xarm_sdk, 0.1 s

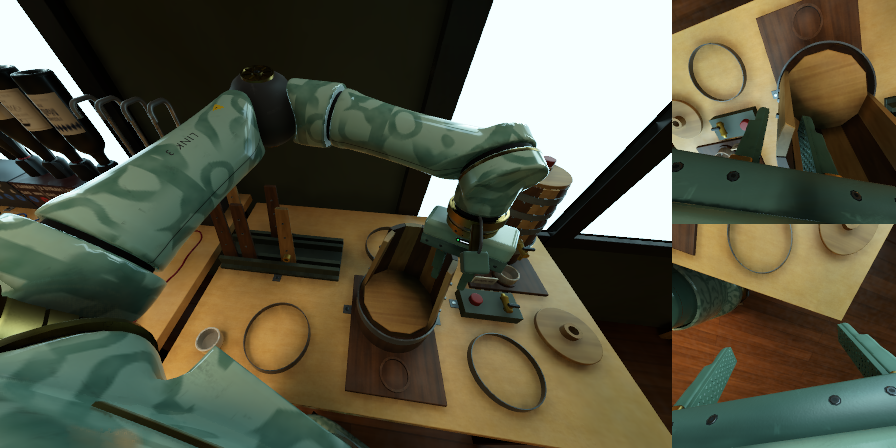R 373 -358 289, 1 0 -100, 81 -59 1, 110. L 425 -31 255, -2 -11 -99, 14 98 -11, 33. Base. Head 29 45. Camera 145 39 596, 62 34 -71, 49 -87 0
right.set_servo_cartesian([373.3, -357.7, 289.1, 179.5, -0.3, 53.9])
right.set_gripper_position(850)
left.set_servo_cartesian([425.1, -31.1, 255.4, -173.7, -0.5, 171.9])
left.set_gripper_position(253)
base.move(0.0, 0.0, 0.0)
head.move(29.0, 45.2)

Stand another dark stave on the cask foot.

right.set_servo_cartesian([373.4, -357.6, 289.1, 179.4, -0.3, 53.9])
left.set_servo_cartesian([425.4, -28.7, 272.7, -173.9, -0.1, 171.9])
left.set_gripper_position(288)
base.move(0.2, 0.0, 0.0)
